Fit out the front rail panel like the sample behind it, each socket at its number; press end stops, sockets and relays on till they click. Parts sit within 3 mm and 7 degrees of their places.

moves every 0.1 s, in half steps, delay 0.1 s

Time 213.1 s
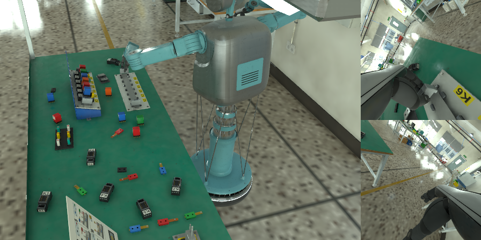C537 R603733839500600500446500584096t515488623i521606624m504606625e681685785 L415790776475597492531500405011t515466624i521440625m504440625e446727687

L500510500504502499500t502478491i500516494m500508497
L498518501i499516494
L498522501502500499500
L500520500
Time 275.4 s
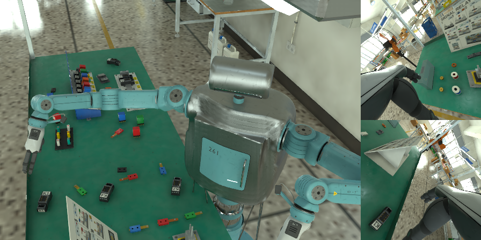C537 R364745503474597501498501400096t515488623i521605625m504605625e430713567 L576734398500600500550500587096t515511623i521395624m504395625e659699435

hold
hold
hold
hold
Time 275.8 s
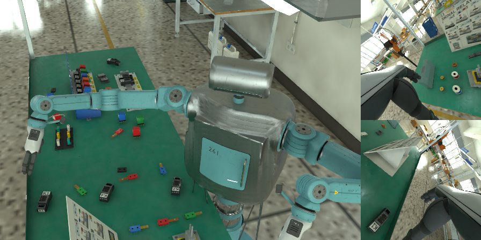C537 R364744505474597501498500400096t515488623i521605625m504605625e430713568 L576733399500600500550500587096t515511623i521395624m504395625e659699435

hold
hold
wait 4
R500502500
R500514500
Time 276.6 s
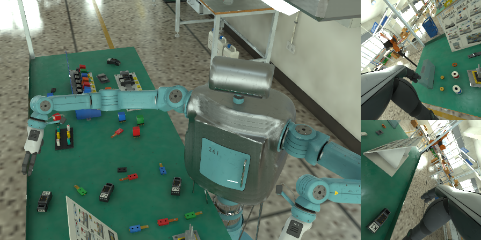C537 R364745504474597501498500400096t515488623i521605625m504605625e430713567 L576733399500600500550500587096t515511623i521395624m504395625e659699435

R502530499
R502550499
R502566499
R501580497
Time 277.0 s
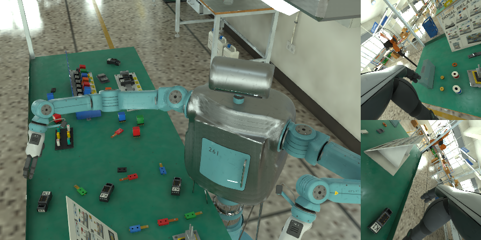C537 R364752504474597501498500400096t515488623i521605625m504605625e431716569 L576733399500600500550500587096t515511623i521395624m504395625e659699435

R501588497
R502590499
R502588499
R502578499
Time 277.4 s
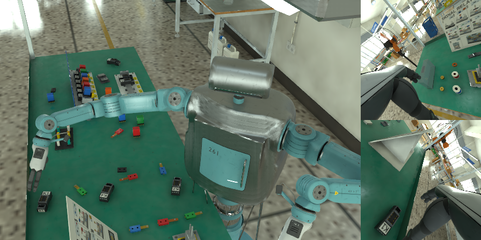C537 R364771504475597501498500400096t515488623i521605625m504605625e432724567 L576733399500600500550500587096t515511623i521395624m504395625e659699435

R502566499
R502548499
R502532499
R500516500
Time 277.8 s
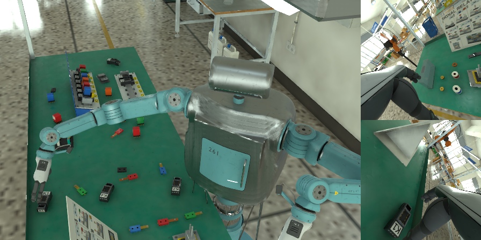C537 R365783504474597500498500400096t515488623i521605625m504605625e434728565 L576733399500600500550500587096t515511623i521395624m504395625e659699435

R500504500
hold
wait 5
R499500503
hold
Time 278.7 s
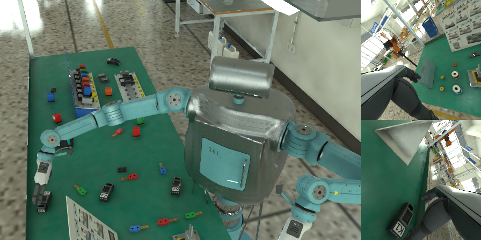C537 R365785504474597501498500400096t515488623i521605625m504605625e434729565 L576733399500600500550500587096t515511623i521395624m504395625e659699435

hold
hold
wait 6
R503524501498498501500
R503546501
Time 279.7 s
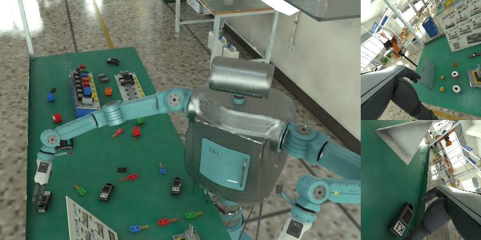C537 R365786504474597500499500400096t515488623i521605625m504605625e434729565 L576733399500600500550500587096t515511623i521395624m504395625e659699435

R503558501
R500554500
R500540500
R500522500
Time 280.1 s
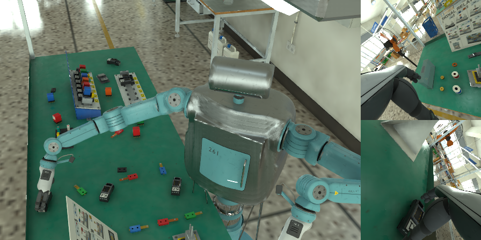C537 R365797504474597499499499400096t515488623i521605625m504605625e436734560 L576733399500600500550500587096t515511623i521395624m504395625e659699435

R500510500
hold
R500500500
hold
hold
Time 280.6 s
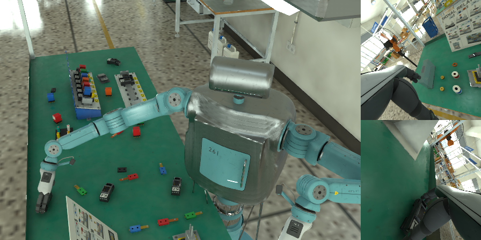C537 R365798504474597500499499400096t515488623i521605625m504605625e436735560 L576733399500600500550500587096t515511623i521395624m504395625e659699435

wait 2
R501500502502498499500t500503501i500494501m500496500
Rt500508501i500488501m500491500
Rt500511501i500491501m500488500
R500502500i500496500m500495500
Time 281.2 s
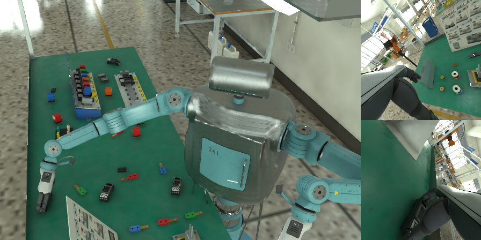C537 R365798504474597500500500400089t516493624i521596626m504600625e436735560 L576733399500600500550500587096t515511623i521395624m504395625e659699435

Rt499498500i500502500m500495500
Rt500505501i500496500m500499500
Rt500514502i500490501m500495500
Rt501526501i499485501m500493500
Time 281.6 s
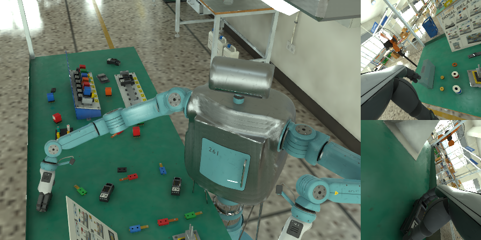C537 R365798504474597500500500400084t515496625i521595625m504596625e436735559 L576733399500600500550500587096t515511623i521395624m504395625e659699435

Rt500525501i499485501m500492500
R500498500i499484501m501491500
R500482500i500483501
R500462500501496502500
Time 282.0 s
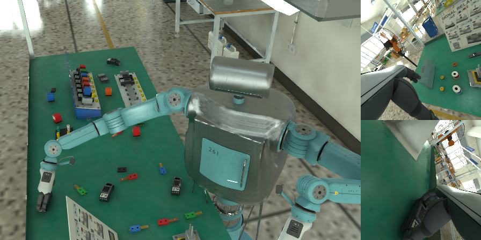C537 R365797504474597500500500400082t515498625i521595625m504596625e436734560 L576733399500600500550500587096t515511623i521395624m504395625e659699435

R511444500501480502500t501523501m500491500
R528436500500462500500
R550440496499446498500e491470522
R567450496499438498500
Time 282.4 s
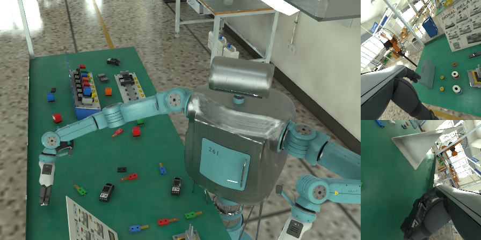C537 R371785504474596494524500403082t515498625i521595625m504596625e434729565 L576733399500600500550500587096t515511623i521395624m504395625e659699435

R575462495502436499500
R579474494502434499500
R579480494499434498500
R577484495499434498500
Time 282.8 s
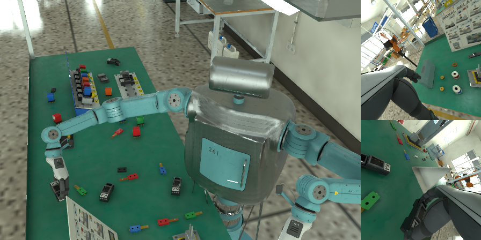C537 R387779502479596484566501425082t516498625i521595625m504596625e434726568 L576733399500600500550500587096t515511623i521395624m504395625e659699435

R575488495499434498500
R574490494501434497500
R574492494501434497500
R574494494499434498500
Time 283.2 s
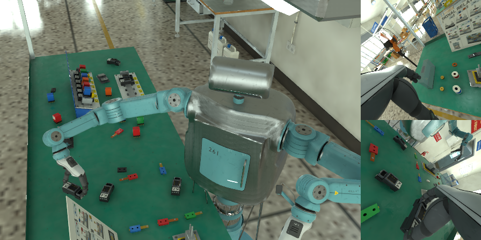C537 R403776501490597477593501463082t516498625i521595625m504596625e434727566 L576733399500600500550500587096t515511623i521395624m504395625e659699435

R576496493499434498500
R576498493501434497500
R576498493502436499500
R577498490500436500500e495496481
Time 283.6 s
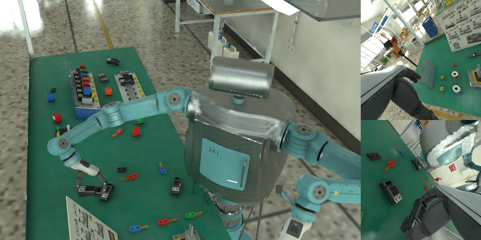C537 R420776499502597475599501510082t516498625i521595625m504596625e434730562 L576733399500600500550500587096t515511623i521395624m504395625e659699435

R580498491500436500500e490482480
R583498493501436497500e489480476
R580500491501442497500e490484474
R570500493499450498500e495492474
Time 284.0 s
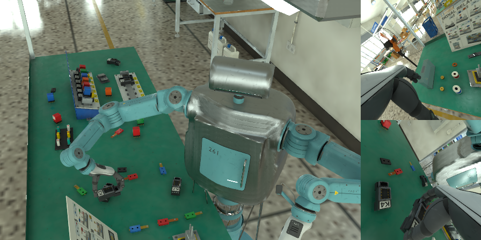C537 R437776498513597479584500554082t516498625i521595625m504596625e432726558 L576733399500600500550500587096t515511623i521395624m504395625e659699435

R555500494499464498500e497494480
R541500495500476500500e498496484
R523500498500486500500e498496490
hold
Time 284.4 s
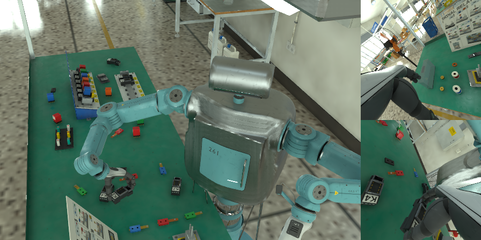C537 R446776497517597482572501570082t516498625i521595625m504596625e431725554 L576733399500600500550500587096t515511623i521395624m504395625e659699435

hold
hold
hold
B496499496
B485498487
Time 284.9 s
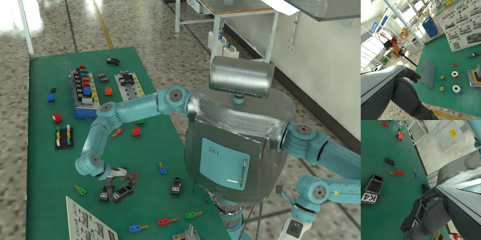C537 R446776497517597482572500570082t516498625i521595625m504596625e431725555 L575733399500600500550500586096t515511623i521395624m504395625e658699435

B472496475
B460495463
B450494454
B443493448
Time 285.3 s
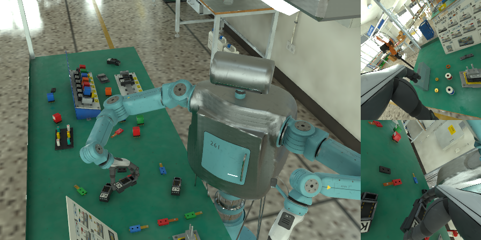C537 R449776520516597480578500563082t516498625i521595625m504596625e441725584 L569733411500600500558500582096t515511623i521395624m504395625e654698441

B440493446
B441494446
B446494450
Rt502522501i499483501 B453495456
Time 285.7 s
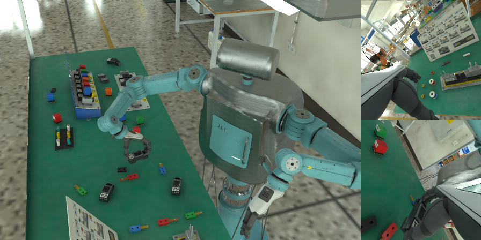C537 R458776558513597478586500551082t516498625i521595625m504596625e457725617 L561733433500600500569500572096t515511623i521395624m504395625e650698448

B463496466
B476497477
R499500496502500499500 B490498490
B497496497
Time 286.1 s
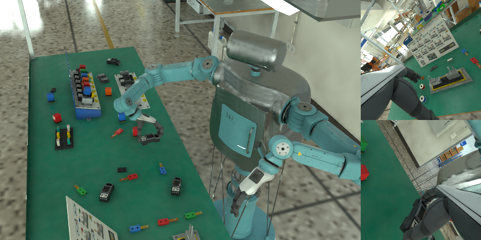C537 R470775586510597476591501541082t517498625i521595625m504595625e475725645 L557733450500600500577500564096t515511623i521395624m504395625e647698455

B498490499
B494481497
B490471496
Rt499523501 B486463494
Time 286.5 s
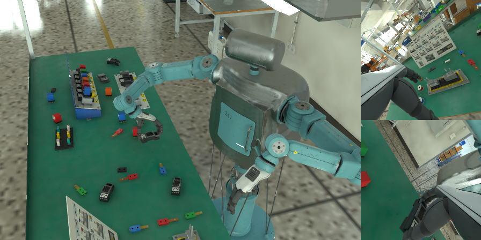C537 R467776592510597477591500540082t517498625i521595625m504595625e472725653 L554734455500600500577500564096t515511623i521395624m504395625e643699462

B484456493
B482451492
B481446491
B479442490
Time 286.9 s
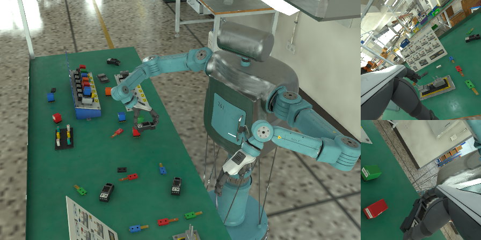C537 R460776615510597477592500538082t516498625i521595625m504595625e466725678 L544733476500600500579500562096t515511623i521395624m504395625e633699482

B478438490
B477437490
B477437489
B478437489
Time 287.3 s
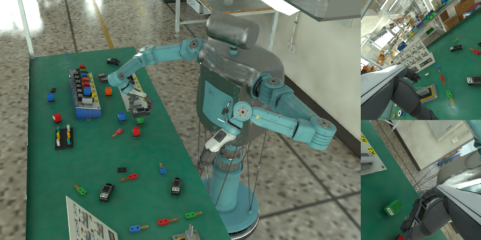C537 R451776647509597476594500535082t516498625i521595625m504595625e459725710 L531733505500600500581500559096t515511623i521395624m504395625e620698509

B479439490
B480443491
B481447491
B483452492
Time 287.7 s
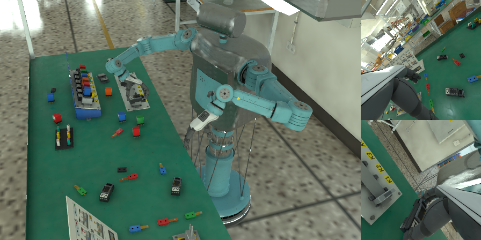C537 R444776678508597476595500532082t516498625i521595625m504595625e454725739 L519733534500600500582500557096t515511623i521395624m504395625e608698534

B485458493
B488466495
B491474496
B494482497
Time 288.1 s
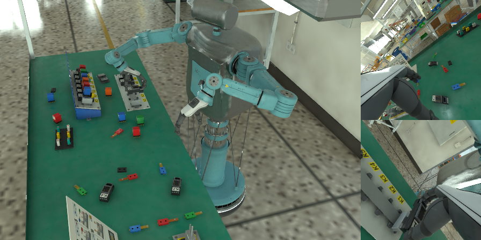C537 R439776698508597476595500531082t516498625i521595625m504595625e451725758 L511733553500600500583500555096t515511623i521395624m504395625e602698549

B497490498
hold
hold
hold
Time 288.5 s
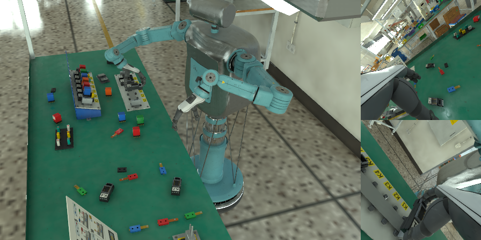C537 R438776703508597476595500530082t516498625i521595625m504595625e451725760 L510733557500600500584500555096t515511623i521395624m504395625e600699552

Rt499522501i500483501
hold
hold
hold
